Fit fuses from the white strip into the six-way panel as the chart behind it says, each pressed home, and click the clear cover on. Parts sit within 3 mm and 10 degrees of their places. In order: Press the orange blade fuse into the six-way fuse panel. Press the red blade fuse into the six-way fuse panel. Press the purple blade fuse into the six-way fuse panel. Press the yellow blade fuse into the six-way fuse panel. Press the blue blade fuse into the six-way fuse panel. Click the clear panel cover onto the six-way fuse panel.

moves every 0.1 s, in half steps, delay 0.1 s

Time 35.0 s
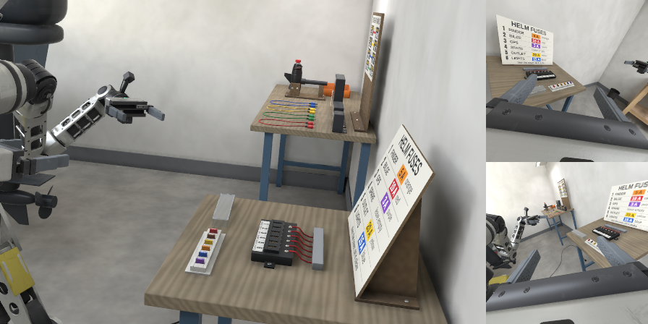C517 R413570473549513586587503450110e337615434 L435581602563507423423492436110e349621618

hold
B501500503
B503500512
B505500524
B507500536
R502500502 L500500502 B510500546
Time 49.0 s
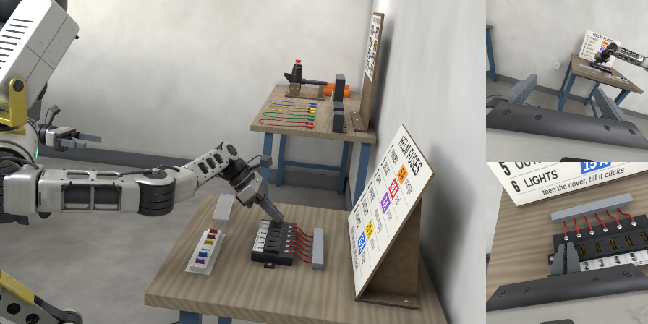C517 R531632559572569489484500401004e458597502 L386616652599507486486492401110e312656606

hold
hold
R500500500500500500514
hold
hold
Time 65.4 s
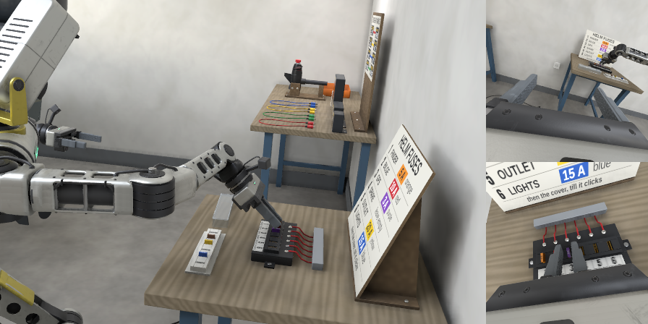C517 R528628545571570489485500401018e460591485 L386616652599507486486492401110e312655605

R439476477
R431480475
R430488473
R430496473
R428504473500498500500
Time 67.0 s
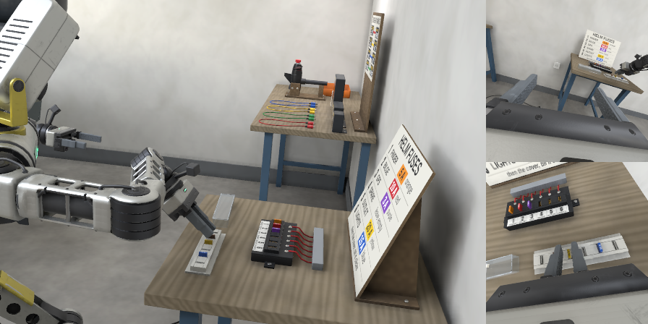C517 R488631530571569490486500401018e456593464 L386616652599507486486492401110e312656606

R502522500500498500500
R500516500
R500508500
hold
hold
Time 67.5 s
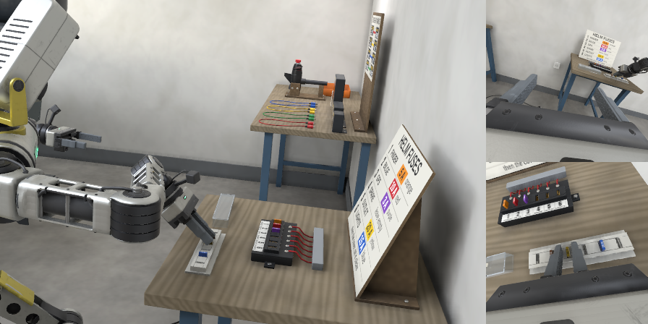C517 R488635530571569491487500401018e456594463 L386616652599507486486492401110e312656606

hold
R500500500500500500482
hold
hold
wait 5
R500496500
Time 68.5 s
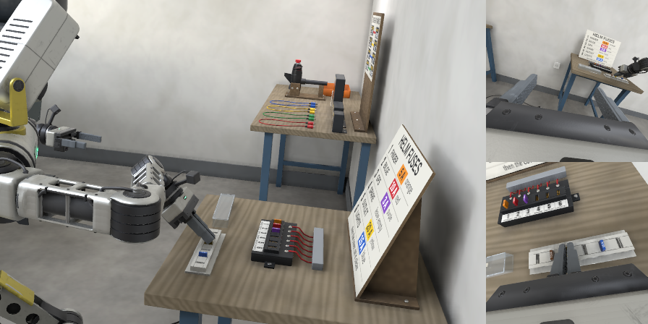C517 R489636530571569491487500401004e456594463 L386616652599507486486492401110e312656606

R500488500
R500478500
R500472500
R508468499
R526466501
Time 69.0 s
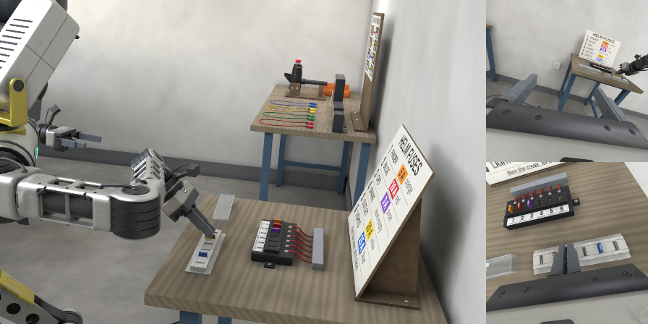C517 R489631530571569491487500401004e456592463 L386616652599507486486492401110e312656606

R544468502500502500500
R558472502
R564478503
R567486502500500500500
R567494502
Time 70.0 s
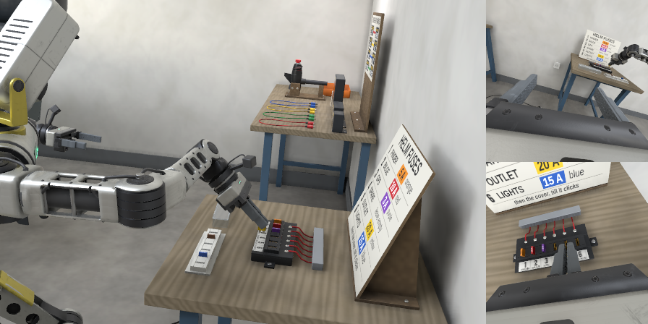C517 R521625531571569489484500401004e458589469 L386616652599507486487492401110e312656606

R533522500
R512512500
R502502500
hold
hold
R500506500
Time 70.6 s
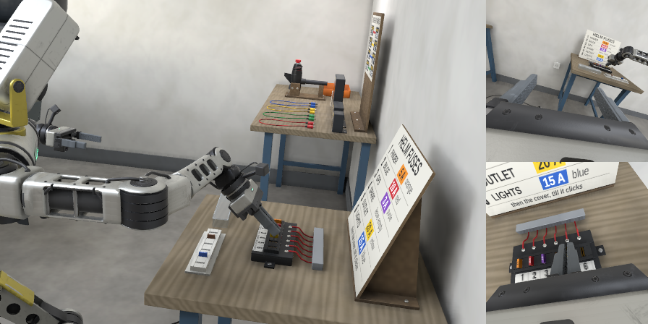C517 R527629532571569489485500401004e458591472 L386616652599507486486492401110e311656606

R500512500
R500516500
R500514502
R500518500
R498522500
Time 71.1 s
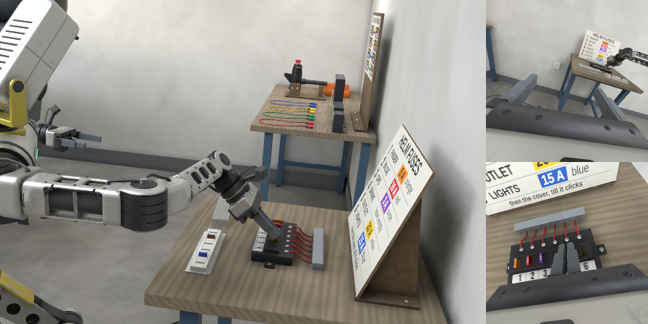C517 R527631532572569489484500401004e458592472 L386616652599507486486492401110e311656606

R498530500
R498534500
R500528500
R500526500
R500514500
R500502500
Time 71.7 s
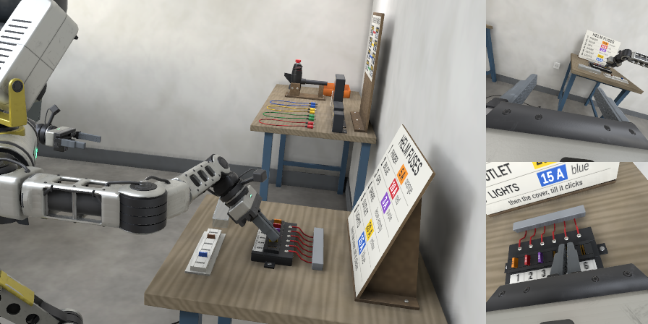C517 R527632532573568489484500401004e458593472 L386616652599507486486492401110e312656606

R500498500
hold
hold
hold
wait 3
R500496500500500500514
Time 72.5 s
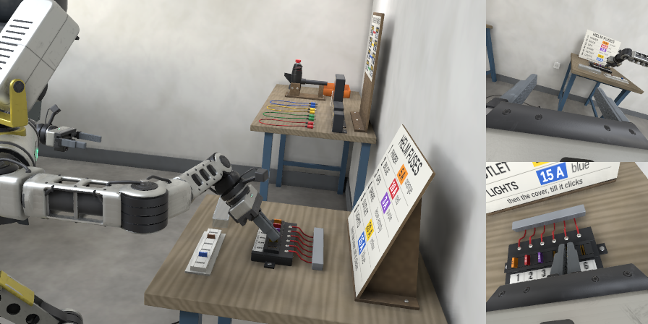C517 R527632532571570489485500401004e458593472 L386616652599507486486492401110e311656606

hold
hold
R500502500
R500494500
R500482500
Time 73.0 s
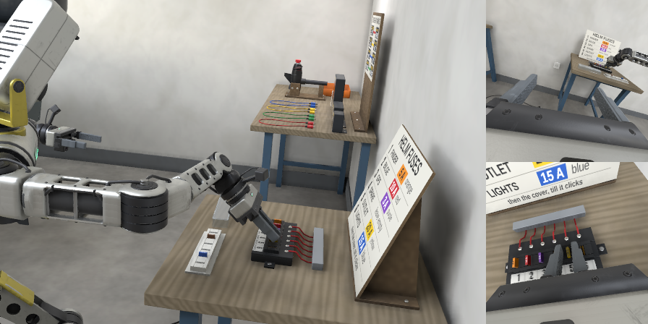C517 R527632532571570489485500401018e458593472 L386616652599507486486492401110e311656606

R491472496
R474472489
R455474480
R438476473
R430482471500498500500e484484452
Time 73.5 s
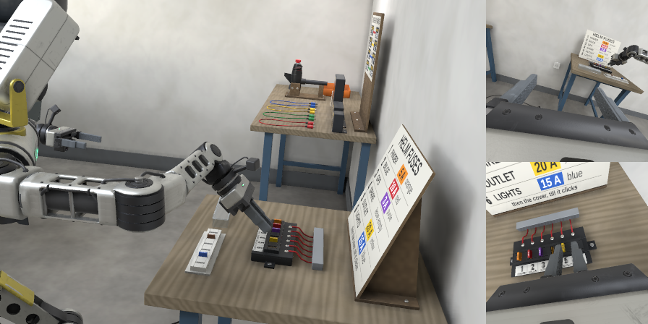C517 R520624528571569489485500401018e457590468 L386616652599507486486492401110e311656606

R428488469
R428496469
R428506469
R428516471
R428524471500500502500
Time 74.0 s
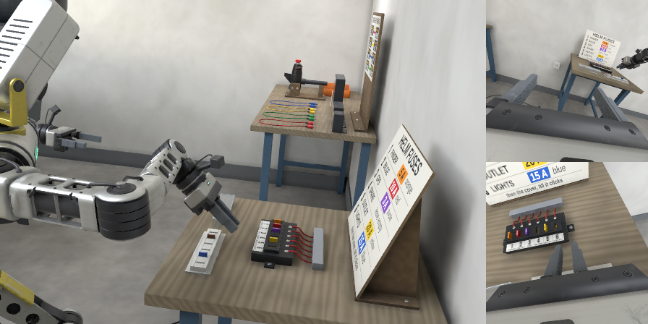C517 R500623520572569490486500401018e453588455 L386616652599507486486492401110e312656606

R436532472500498502500
R447538476
R464532485
R483516493
hold
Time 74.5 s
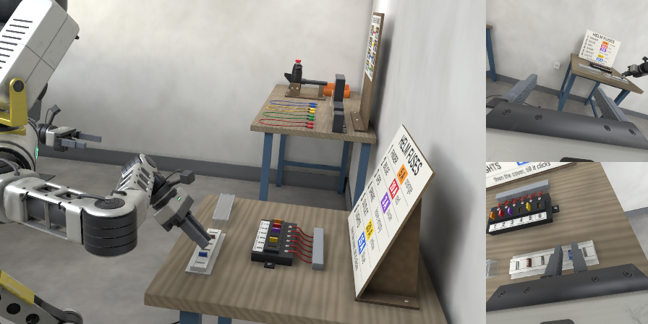C517 R486631514571569491487500401018e449592447 L386616652599507486486492401110e312656606

hold
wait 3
R502500502
hold
R500502500
hold
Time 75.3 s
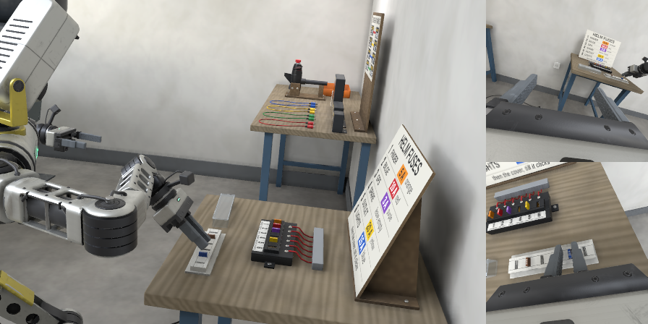C517 R486631514571570490487500401018e449592447 L386616652599507486486492401110e312656606

hold
R500512500
R502522500
R502522500
R500516500
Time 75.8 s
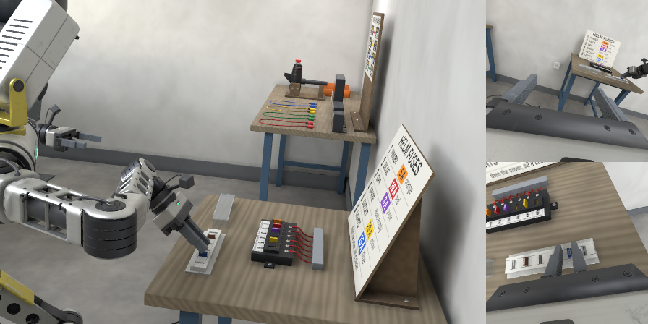C517 R486633514571570490487500401018e449594447 L386616652599507486486492401110e312656606

hold
hold
hold
R500500500500500500482
hold
hold
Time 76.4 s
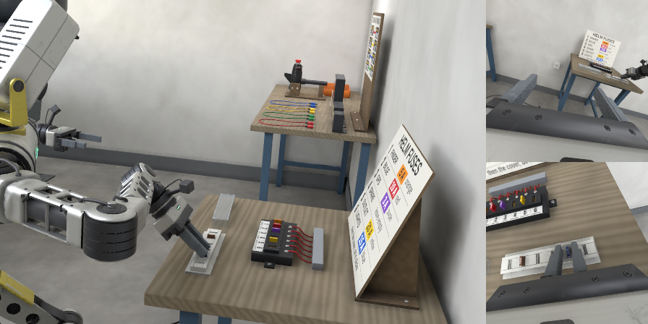C517 R486635514571570490487500401018e449595447 L386616652599507486486492401110e312656606

hold
R500496500
R500488500e502490500
R500480500e500486502
R500472500e500486502
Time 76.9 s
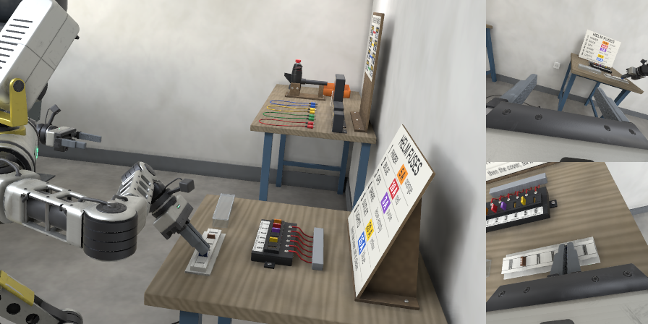C517 R486634514571570490487500401004e449594447 L386616652599507486486492401110e312656606

R510468502e500484500
R525466507
R545468512500502500500
R560472515
R568478518
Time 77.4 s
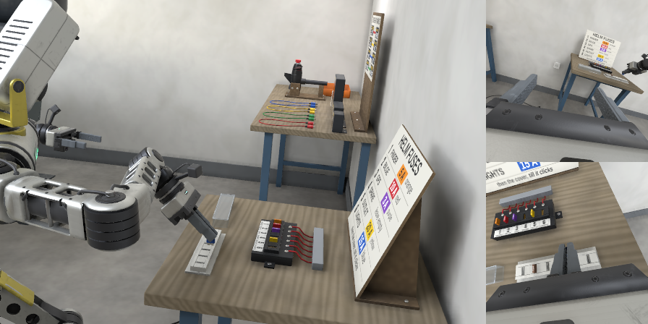C517 R492626516571570490486500401004e450590449 L386616652599507486487492401110e311656606

R568484518
R568492518500500498500
R570502519
R570510517e514500533
R570518517e514500535
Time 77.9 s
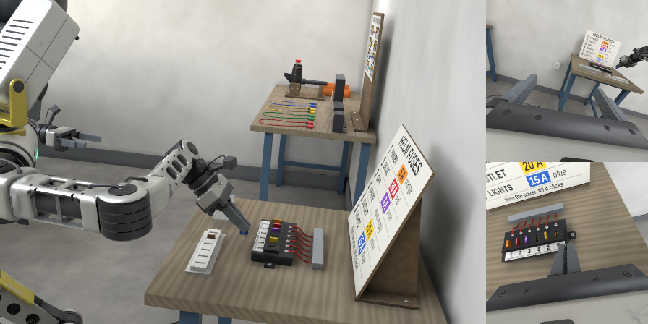C517 R510623521571570489485500401004e454589457 L386616652599507486486492401110e311656606

R562522515500500498500
R550526513
R533522510500500500500
R515512505
hold
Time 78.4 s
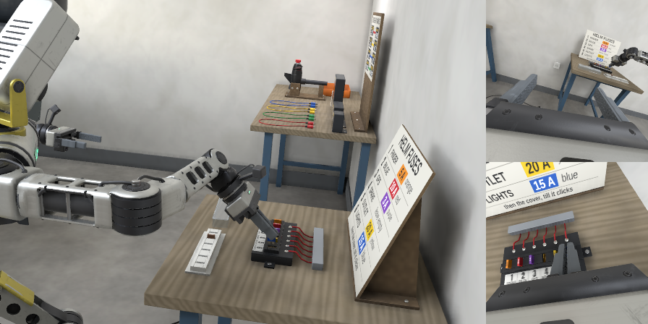C517 R525628525571570489485500401004e457591465 L386616652599507486487492401110e311656606

hold
hold
R498506498
R498514498
R500516500
R500514500
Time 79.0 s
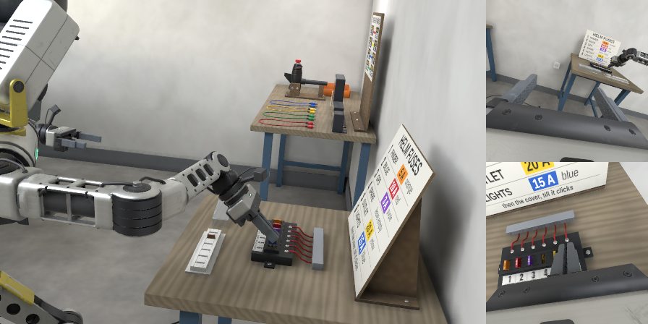C517 R526630524571570489485500401004e457592465 L386616652599507486486492401110e311656606

R500518500
R498522500
R498530500
R498534500
R498528500
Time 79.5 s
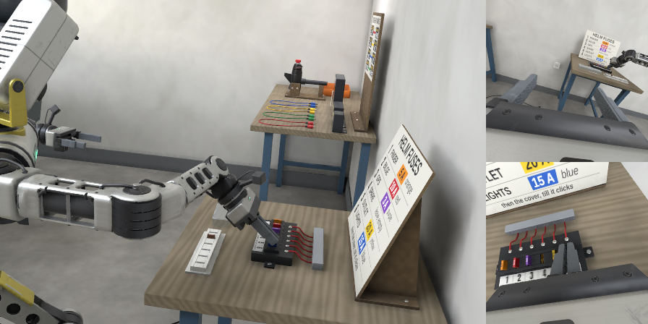C517 R526632525572568489485500401004e457593465 L386616652599507486486492401110e311656606

R498526500
R500514500
R500502500
R500500500
R500498500
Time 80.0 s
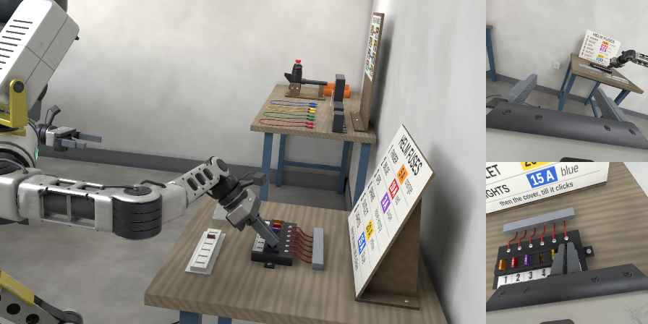C517 R526632525571569489485500401004e457593465 L386616652599507486486492401110e311656606

hold
hold
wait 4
R498498498500500500514
hold
R500498500
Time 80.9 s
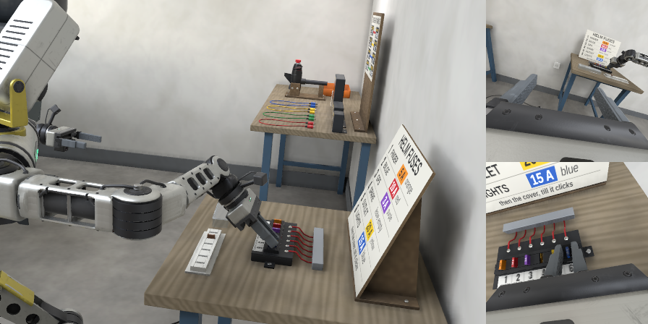C517 R526632524571570489485500401018e457593465 L386616652599507486486492401110e311656606

hold
R500494500
R500482500
R497472508500496500500
R490472521500486500500
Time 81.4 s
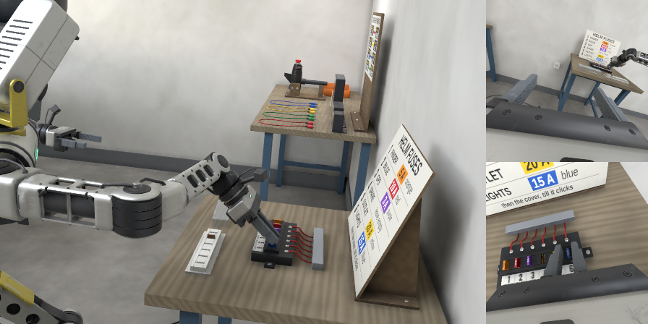C517 R526629525571570489485500401018e457592465 L386616652599507486486492401110e311656606

R484474534500476500500
R480476543500468500500
R477482551500462500500
R476488553500462500500
R476494553500462500500e499496496
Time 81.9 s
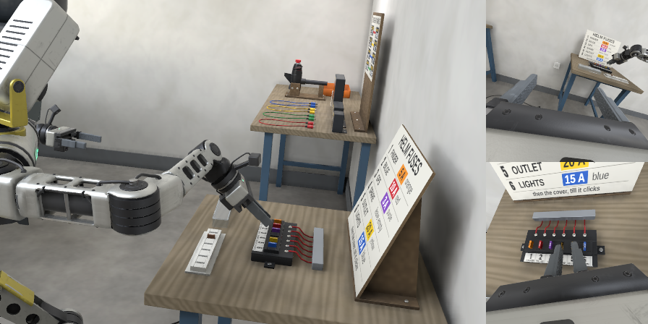C517 R520623535571570509513500401018e456590463 L386616652599507486486492401110e311656606

R476498553500462500500e499498496
R474502552502462500500e500500500
R474502552502462500500
R474500552500460500500
R474500552500460500500
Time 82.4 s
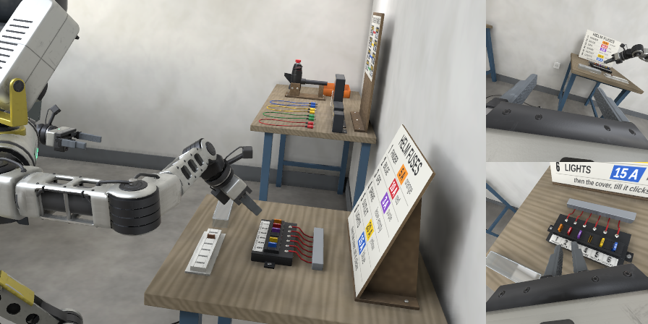C517 R514622550564569534547500412018e456590463 L386616652599507486486492401110e312656606

R476500553500462500500
R474500552500462500500
R474500552500462500500
R475500550502462500500
R475500550502462500500
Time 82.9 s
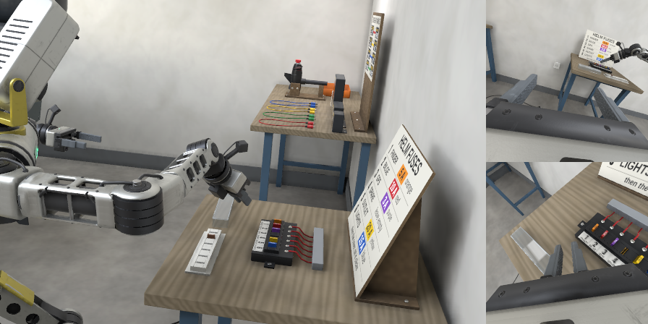C517 R507622564547570554575500434018e457591466 L386616652599507486486492401110e312656606

R474500552500462500500
R474500552500462500500
R472504552500462500500
R473510550500462500500
R475516550500460500500
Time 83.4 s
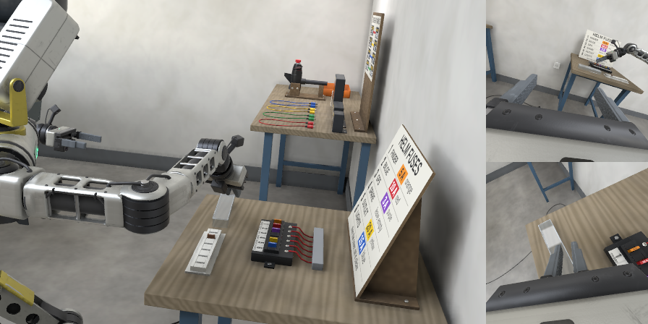C517 R499623578525570567594500465018e459593474 L386616652599507486486492401110e312656606

R478520545500464500500
R479524537500472500500
R486520524500482500500
R494510511500492500500
R500502502
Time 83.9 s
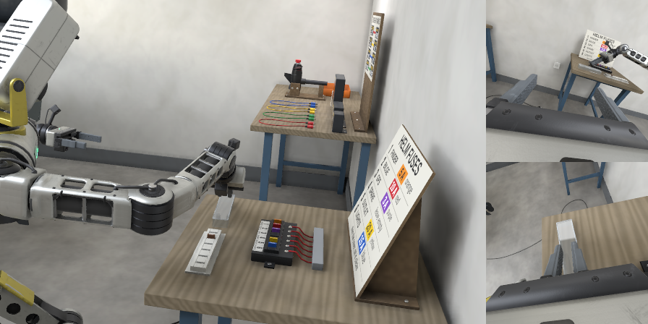C517 R494628588506570571600500491018e460599484 L386616652599507486486492401110e312656606

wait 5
R502502500
hold
R500500500
hold
R500502500500500500540
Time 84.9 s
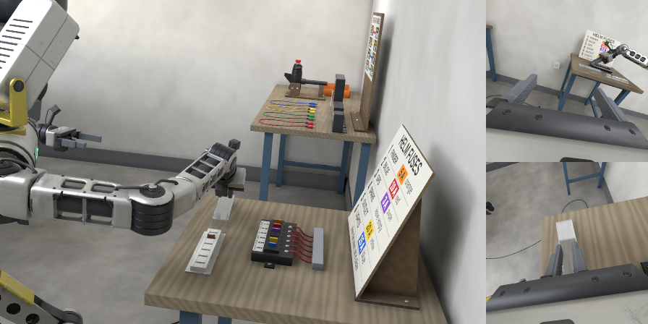C517 R494628588506570571600500491018e460599484 L386616652599507486486492401110e312656606

R500508500500500500540
R500516500500498500534
R500518500
R500520500
R500526500
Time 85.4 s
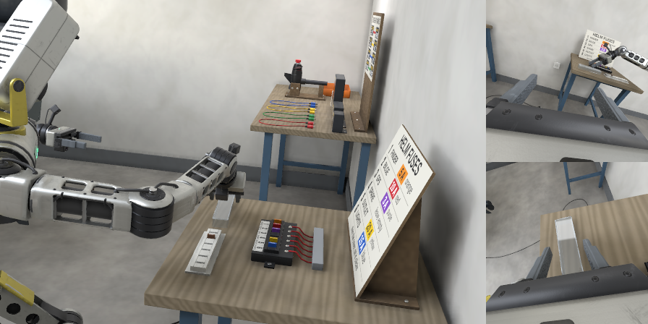C517 R494631588506570572600500491060e459601484 L386616652599507486486492401110e312656606

R500530500
R500526500
R498520500
R500512500
R500504498
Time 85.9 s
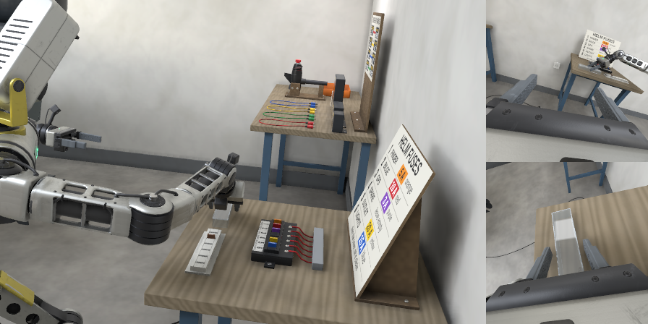C517 R494638588506570572600500492060e459604484 L386616652599507486486492401110e312656606

hold
R500500500
R500500500500500500460
R500500500500500500460
R500500500500500500460
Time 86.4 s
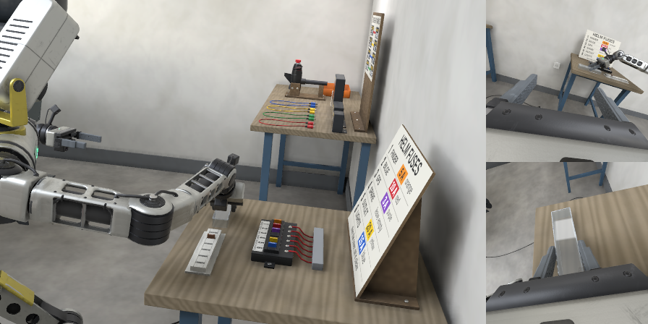C517 R494638588506570572600500492039e459604484 L386616652599507486486492401110e312656606

R500500500500500500490
R500498500500500500490
R500488500500500500490
R502474498
R510460488
R519452475
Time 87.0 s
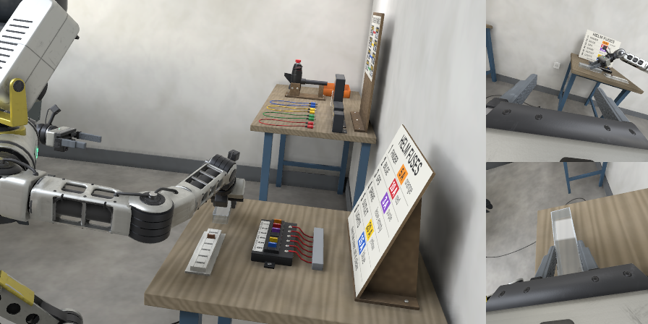C517 R494635588506570572600500492039e459603484 L386616652599507486486492401110e312656606

R530452459500502500500
R538460446
R548472436500504500500
R554482428
R556492425500504500500
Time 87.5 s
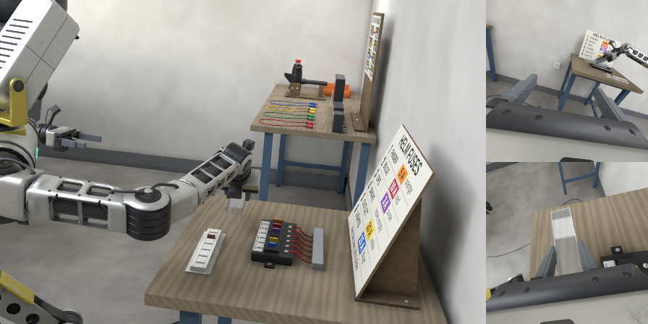C517 R505624574508570571599500489039e459598478 L386616652599507486486492401110e312656606

R556498425
R556502427500504500500
R554504426
R549506434500504500500
R543506441
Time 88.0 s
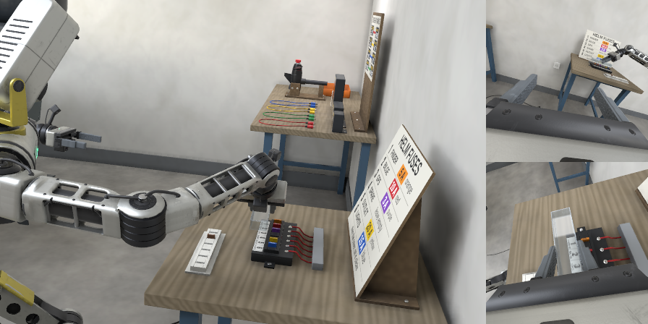C517 R520624553510569571599500486039e458599472 L386616652599507486486492401110e312656606

R534508455
R524510468
R513520484
R505528495
R500520500500502500500
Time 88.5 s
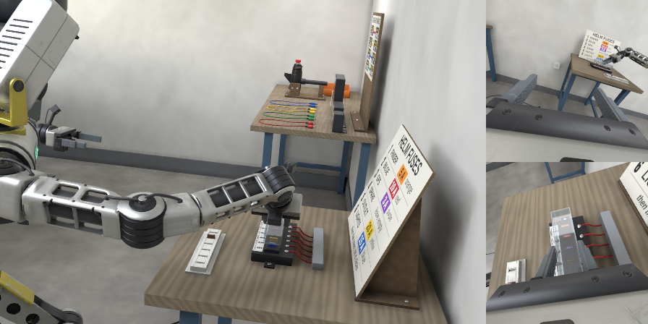C517 R527628544510569571599500485039e458599472 L386616652599507486486492401110e312656606

hold
R500500500
hold
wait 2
R500504500
R500510500
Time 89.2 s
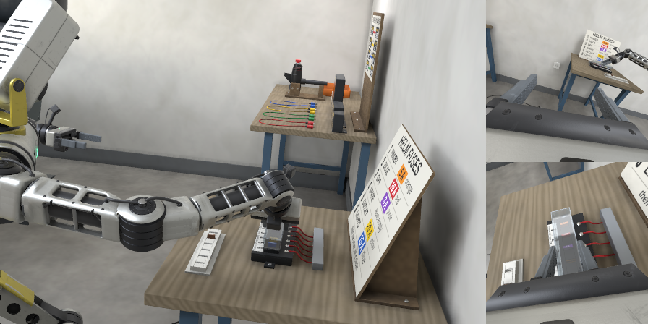C517 R527630544511569571599500485039e458601471 L386616652599507486486492401110e312656606

R500514500
R500514500
R500518500
R500522500
R500528500
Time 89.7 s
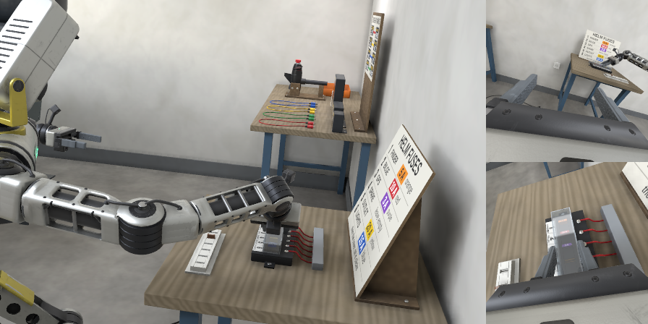C517 R527632544511569571599500485039e458602471 L386616652599507486486492401110e312656606

R500536500
R500538500
R498536500
R500524500
R500512500
R500502500
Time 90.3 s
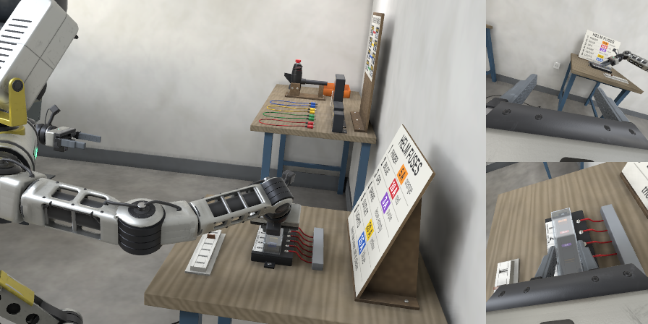C517 R527633544511568572599500485039e458603471 L386616652599507486486492401110e312656606

R498496500
R498494500
hold
hold
R500494500498500500519
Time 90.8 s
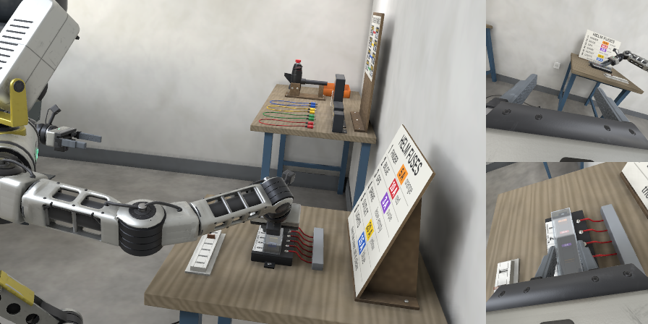C517 R527633544511569572599500485039e458603471 L386616652599507486486492401110e312656606

hold
hold
hold
R498492500
R498478500
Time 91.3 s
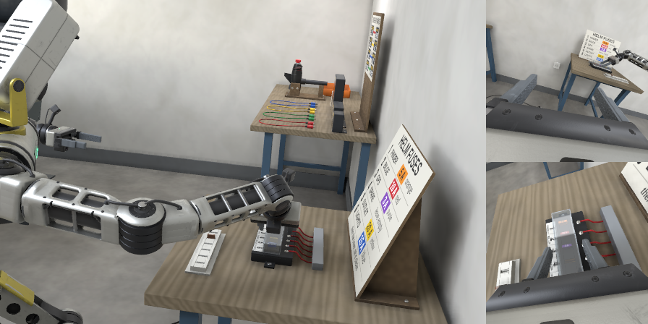C517 R527632545511569571599500485058e458602471 L386616652599507486486492401110e312656606

R496452499
R490420500e503454494
R480404498
R474410499
R472432499
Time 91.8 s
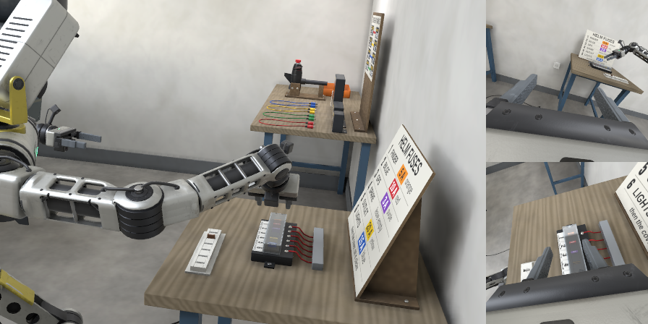C517 R524613544511569571599500484058e458594469 L386616652599507486486492401110e312655605

R469454501
R470476499
R470490499
R470496499
R469500501
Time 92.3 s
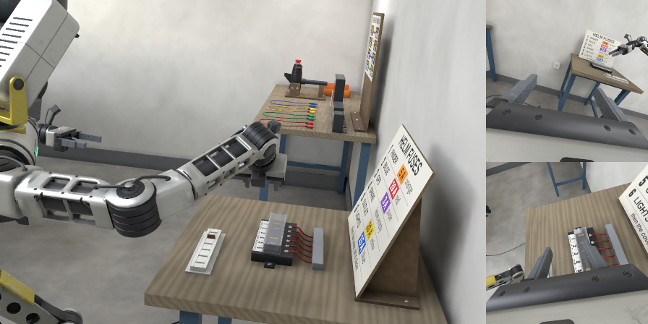C517 R515604544512569571599500484058e456590463 L386616652599507486486492401110e312655605

R471500501
R476500500
R484500499
hold
R500502500
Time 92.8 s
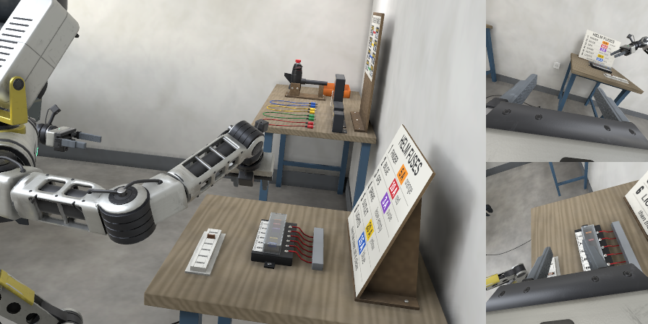C517 R509604544512569571599500484058e454590458 L386616652599507486486492401110e312655605

hold
hold
hold
hold
hold
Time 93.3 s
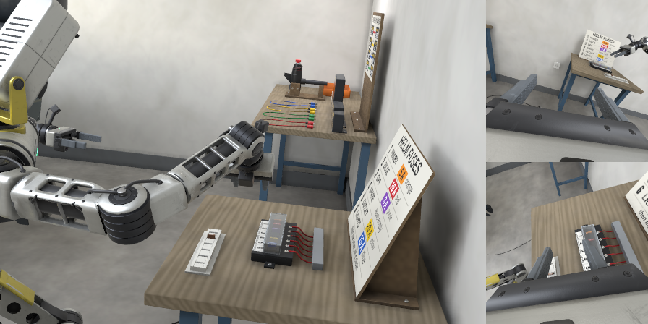C517 R509604544511569571599500485058e454591458 L386616652599507486486492401110e312655605

hold
hold
hold
